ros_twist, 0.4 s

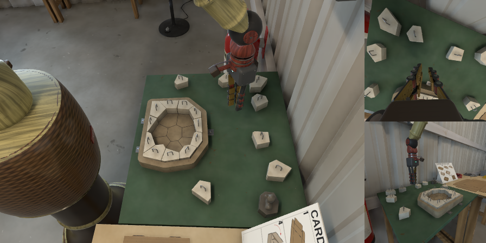R 684 -28 95, -1 0 -100, 11 -99 0, 18. Base. Camera 436 -567 780, 7 60 -80, 97 -23 -9

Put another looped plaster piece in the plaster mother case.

twist: {linear: {x: 0.200, y: 0.080, z: -0.017}, angular: {x: -0.02, y: -0.01, z: 0.20}}
gripper: {position: 0.018}
cmd_vel: {linear: {x: 0.000, y: 0.000}, angular: {z: 0.000}}
